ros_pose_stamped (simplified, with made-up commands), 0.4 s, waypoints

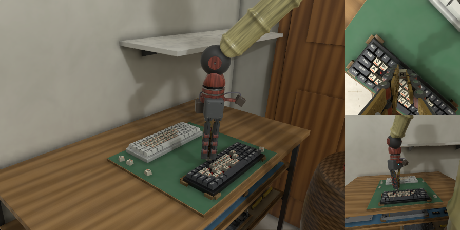R 389 333 78, 0 1 -100, 82 -58 0, 14. Camera -173 912 512, 73 -57 -37, -61 -79 2
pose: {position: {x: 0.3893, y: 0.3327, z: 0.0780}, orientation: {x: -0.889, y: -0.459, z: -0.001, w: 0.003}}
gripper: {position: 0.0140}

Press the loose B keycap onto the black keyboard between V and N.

pose: {position: {x: 0.3447, y: 0.2967, z: 0.0778}, orientation: {x: -0.989, y: -0.147, z: 0.002, w: 0.000}}
gripper: {position: 0.0103}
